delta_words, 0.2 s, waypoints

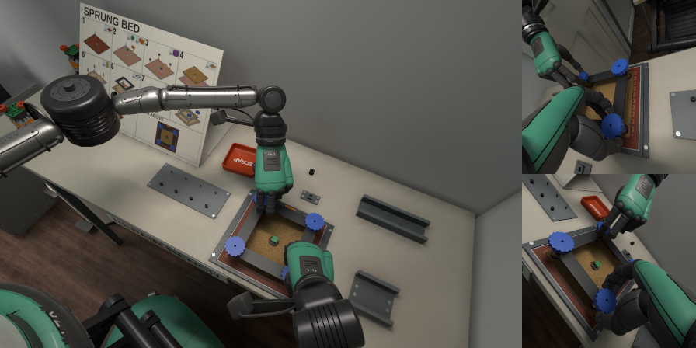R 83 544 135, 0 100 1, 8 -1 100, 37, tips 15 20 124, 25 72 126, 6 72 126, -10 43 56, -22 42 51. L 27 547 304, 0 100 -1, -9 1 100, 37, tips 15 -21 124, 24 -74 126, 6 -73 126, -10 -42 56, -22 -42 51. Base. Camera 603, 3 83 56, 100 -4 0

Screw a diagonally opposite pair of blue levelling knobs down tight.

R right 1 tipnear 1 ccw 9 open 3t501498500i500501500m500502500r500499500l501500500 L left 1 away 1 tipaway 1 ccw 9 open 3t500502500i500498500m500498500r500500500l501501501 B500500500
